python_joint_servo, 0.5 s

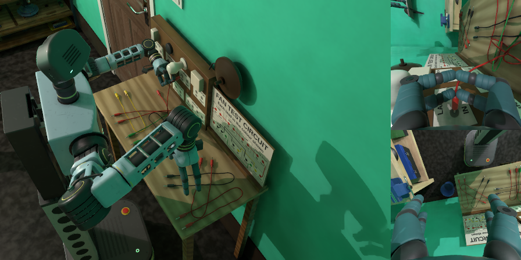R joints 23 126 4 117 -46 98 114, 315 -354 436, 0 0 -100, 0 100 0, 112, tips 19 -66 131, 19 66 131, -19 66 131, -19 -66 131. L joints 12 42 0 79 116 -87 -83, 483 266 181, 19 -95 -26, -8 25 -97, 0, tips 19 6 109, 19 -6 109, -19 -8 109, -19 8 109. Torso joints 743. Base. Camera 103 -936 1382, 25 59 -77, 93 -37 2
right.servo_j([0.400, 2.204, 0.068, 2.037, -0.806, 1.718, 1.986])
right.gripper.move(0.112)
right.move_thumb(0.019, -0.066, 0.131)
right.move_index(0.019, 0.066, 0.131)
right.move_middle(-0.019, 0.066, 0.131)
right.move_ring(-0.019, -0.066, 0.131)
left.servo_j([0.211, 0.734, -0.003, 1.385, 2.021, -1.520, -1.452])
left.gripper.move(0.000)
left.move_thumb(0.019, 0.006, 0.109)
left.move_index(0.019, -0.006, 0.109)
left.move_middle(-0.019, -0.008, 0.109)
left.move_ring(-0.019, 0.008, 0.109)
torso.move(0.743)
base.move(0.000, 0.000, 0.000)

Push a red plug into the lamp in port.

right.servo_j([0.386, 2.206, 0.075, 2.032, -0.806, 1.715, 1.985])
left.servo_j([0.249, 0.721, -0.003, 1.343, 1.995, -1.473, -1.449])
left.move_thumb(0.019, 0.003, 0.108)
left.move_index(0.019, -0.003, 0.106)
left.move_middle(-0.019, -0.004, 0.106)
left.move_ring(-0.019, 0.004, 0.106)
